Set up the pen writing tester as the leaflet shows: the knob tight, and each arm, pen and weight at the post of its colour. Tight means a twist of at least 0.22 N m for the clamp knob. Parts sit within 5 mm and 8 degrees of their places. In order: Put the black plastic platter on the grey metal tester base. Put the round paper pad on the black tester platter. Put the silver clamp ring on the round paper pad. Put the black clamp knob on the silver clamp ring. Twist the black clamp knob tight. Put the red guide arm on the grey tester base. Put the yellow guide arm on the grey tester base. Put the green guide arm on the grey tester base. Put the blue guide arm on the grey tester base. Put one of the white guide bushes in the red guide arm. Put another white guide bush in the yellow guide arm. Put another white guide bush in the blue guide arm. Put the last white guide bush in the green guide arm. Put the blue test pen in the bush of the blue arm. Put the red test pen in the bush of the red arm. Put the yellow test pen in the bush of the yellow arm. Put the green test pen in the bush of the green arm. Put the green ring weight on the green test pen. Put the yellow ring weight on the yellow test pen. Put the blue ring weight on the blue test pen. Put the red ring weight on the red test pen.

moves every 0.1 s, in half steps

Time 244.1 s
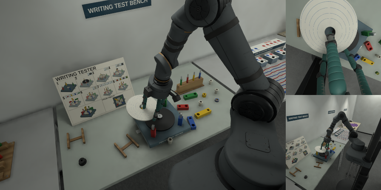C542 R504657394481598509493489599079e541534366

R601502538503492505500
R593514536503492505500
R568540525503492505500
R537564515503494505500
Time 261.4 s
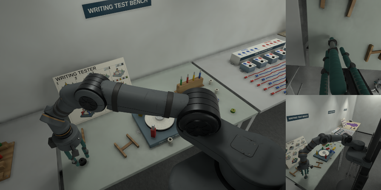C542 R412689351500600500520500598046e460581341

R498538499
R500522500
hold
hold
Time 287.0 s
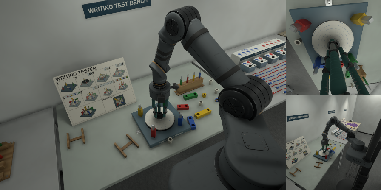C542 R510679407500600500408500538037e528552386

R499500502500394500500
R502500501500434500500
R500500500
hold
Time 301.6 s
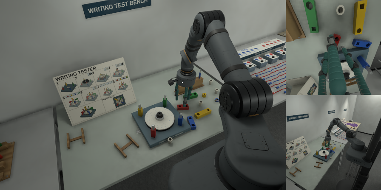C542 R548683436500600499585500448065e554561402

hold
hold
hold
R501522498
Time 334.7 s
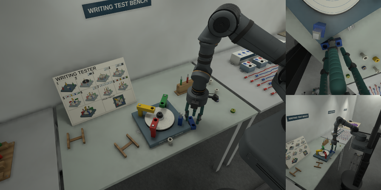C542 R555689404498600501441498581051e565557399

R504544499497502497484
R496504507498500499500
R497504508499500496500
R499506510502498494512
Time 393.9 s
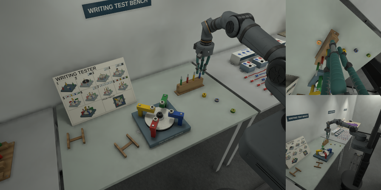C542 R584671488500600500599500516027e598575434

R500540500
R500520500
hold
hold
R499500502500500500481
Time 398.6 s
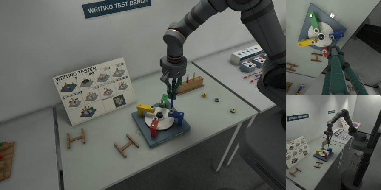C542 R525642401500600500599500516011e567531382

hold
hold
hold
hold
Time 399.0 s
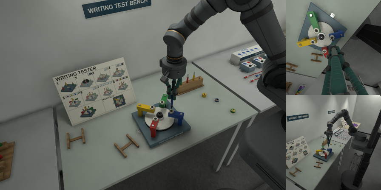C542 R525643401500600500599500516011e567531382

hold
R502510501
R502518501
R502522501
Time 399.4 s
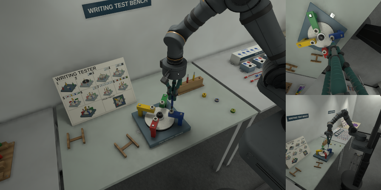C542 R525645401500600500599500516011e566532382

R500522500499500502500
R500524500
R502524501501500503500
R500532500
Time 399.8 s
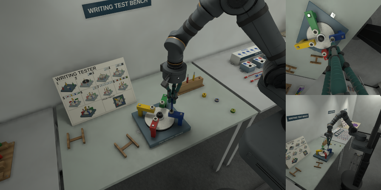C542 R525650401499600500599501516011e565534384

R500540500
R500550500
R498550499
R498538499
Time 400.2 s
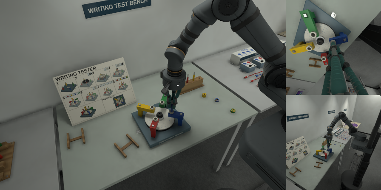C542 R525659401499600500599501516011e560539386

R500522500
R500514500
R500512500
hold
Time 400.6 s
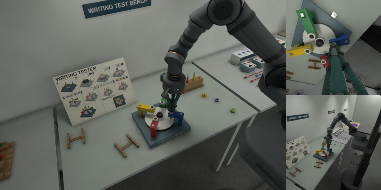C542 R525664401499600501599501516011e558542387

hold
hold
R502500501502500501510
hold
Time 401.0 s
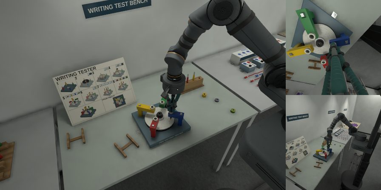C542 R525664401498600501599501516011e558542387

R500500500500500500500
hold
R500496500
R500480500
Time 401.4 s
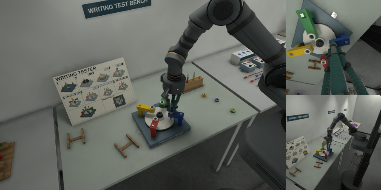C542 R525664401498600501599502516021e558542387

R500460500
R500434500
R501418503500500500507
R510424520
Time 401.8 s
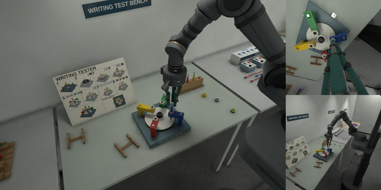C542 R525653401498600501599502516021e564534384

R522444541
R536472569
R543494591
R549506599499500497500
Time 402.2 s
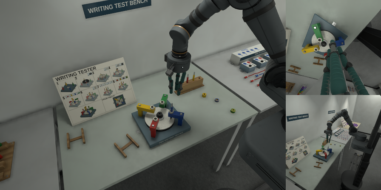C542 R532643415498600501599502516028e572532389

R549512599
R549514599
R549512599
R551512599500500500500
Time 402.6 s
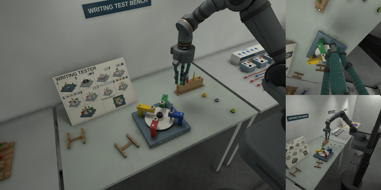C542 R542646436499600500599501516028e577538402

R549512599
R549512599
R547512598
R549514599501500498500
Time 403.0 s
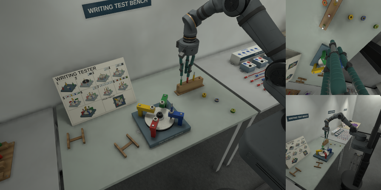C542 R552648458499600499599501516028e582547414

R546518596
R538530580
R530538563
R515534537
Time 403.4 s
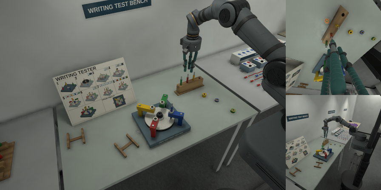C542 R561654475500600498599500516028e584561425

R505524516
R500514506
R501508503
hold
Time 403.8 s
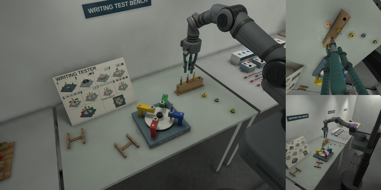C542 R562658477500600499599500516028e585565427

hold
hold
R498500499
hold
R498510499
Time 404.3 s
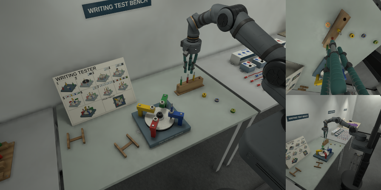C542 R561658477500600500599500516028e585565427

R500526500
R500544500
R499560502
R499562502
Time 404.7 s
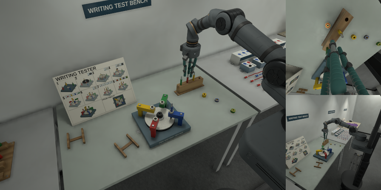C542 R561665477500600499599500517028e584570428

R500550500
R500528500
R500512500
hold
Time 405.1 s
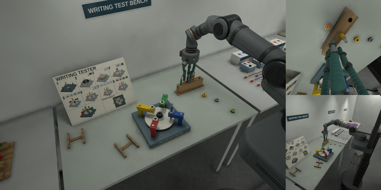C542 R561674477500600499599500516028e583574429

hold
R500498500500502500481
hold
hold
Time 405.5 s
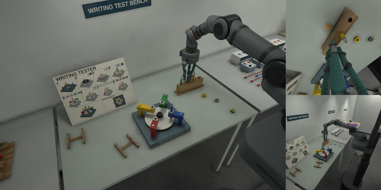C542 R561674477500600500599500516021e583574429

hold
hold
hold
R500500500
R500500500500500500497
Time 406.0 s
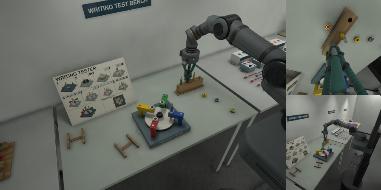C542 R561674477500600500599500516011e583574429

hold
hold
hold
hold
R500480500
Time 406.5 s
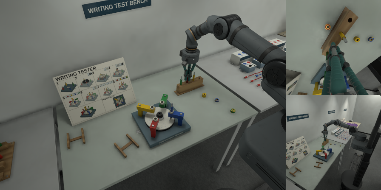C542 R561674478500600500599500516011e583574429

R500456500
R500428500
R501408498
R501394498
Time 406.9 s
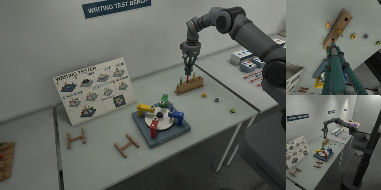C542 R561660478500600500599500516011e584565427

R501392498
R494398492
R486414480
R469446456
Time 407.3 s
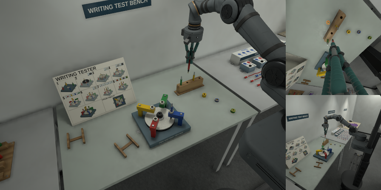C542 R560639476499600500599501515011e585555422

R453478432
R442494415
R438498409e478456446
R436500407e477464448
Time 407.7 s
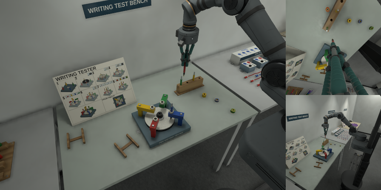C542 R549636459500600500599500516011e580543412

R439500406
R438500407
R435500406500498500500
R436498407
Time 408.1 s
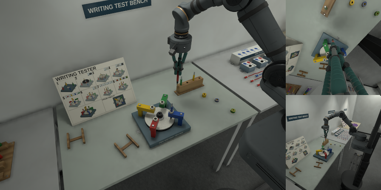C542 R536636439500600501599500516011e574537400

R438498407498500499500
R438500409
R436500409
R436500407
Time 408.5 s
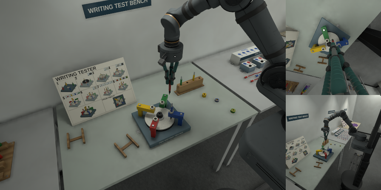C542 R523636419500600500599500516011e566534389

R436500407
R436500409
R437504411
R448516423
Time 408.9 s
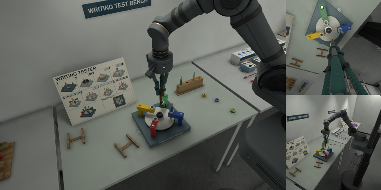C542 R509636398500600500599500516011e557533379

R459528440
R476530465
R489526484
R497516495
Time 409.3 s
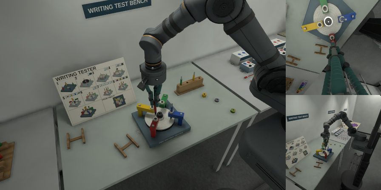C542 R503642389501600500599499516011e551536375

R500508500
hold
hold
hold
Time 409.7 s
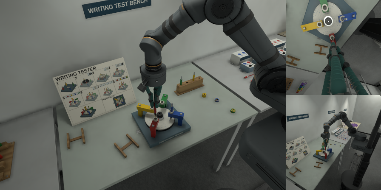C542 R503643389500600500599500516011e551536375

R500510500
R501518498
R501522498
R501522498501500503500
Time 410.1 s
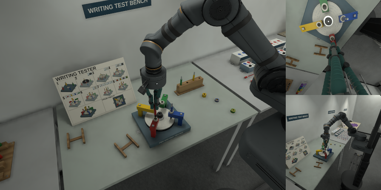C542 R503646389500600500599500516011e550538375

R501524498
R500524500
R499532502499500502500
R499544502
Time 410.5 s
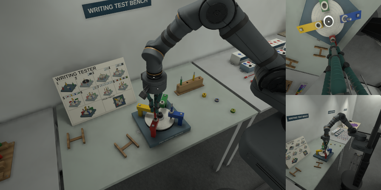C542 R503653389499600500599501516011e548540376

R500550500
R500548500
R500536500
R500522500
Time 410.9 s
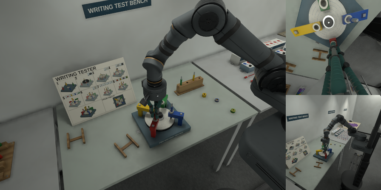C542 R503662389499600500599501516011e544545378

R500514500
R500510500
R500506500
hold
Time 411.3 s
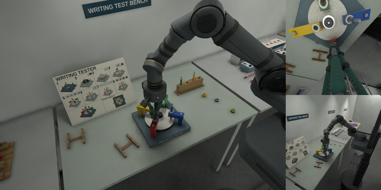C542 R503664389498600500599502516011e544547378

hold
hold
R500500500500500500510
hold
